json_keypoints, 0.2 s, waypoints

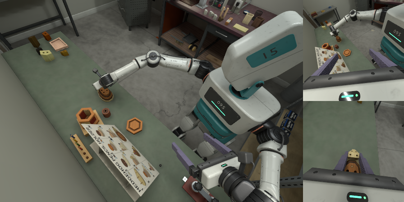R 620 -635 921, 17 -62 -77, -97 -26 0, 42. L 435 79 1266, -11 -79 -60, -97 21 -10, 128. Base. Camera 676 126 1789, -32 -44 -84, -86 50 7
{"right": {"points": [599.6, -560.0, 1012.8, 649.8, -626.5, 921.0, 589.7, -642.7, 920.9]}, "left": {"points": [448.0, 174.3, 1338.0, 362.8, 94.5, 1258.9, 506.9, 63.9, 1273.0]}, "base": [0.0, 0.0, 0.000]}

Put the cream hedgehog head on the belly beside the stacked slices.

{"right": {"points": [600.6, -559.6, 1009.0, 645.8, -626.7, 916.5, 595.3, -640.2, 916.5]}}
